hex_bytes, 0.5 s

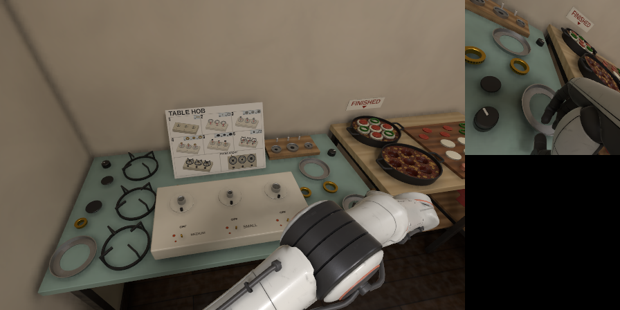R 478 739 455, 1 100 -1, 38 0 92, 9, tips 25 45 154, 25 89 156, 9 62 106, -14 57 94, -31 56 85. Base. Camera 762, 0 67 74, 100 0 0

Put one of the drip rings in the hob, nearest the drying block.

7FF7FF88F800800800F1E7FF8208008017E6800800800800800800800800800800800800800
